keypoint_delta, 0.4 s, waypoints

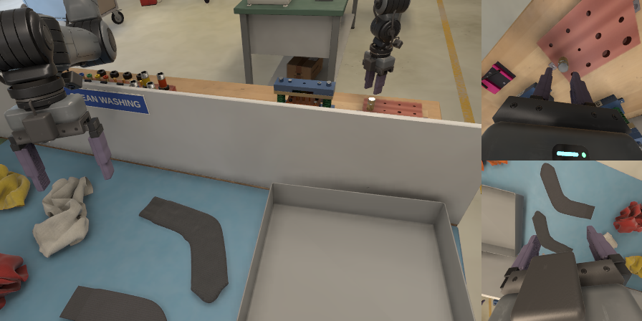R -300 342 376, 4 97 -24, -99 0 -16, 94. L 411 617 1029, 0 100 0, 39 0 -92, 37. Base. Camera 727, -6 66 75, 100 9 0

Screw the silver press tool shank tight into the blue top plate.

R500500500 L503559498503499500500500498 B500500500
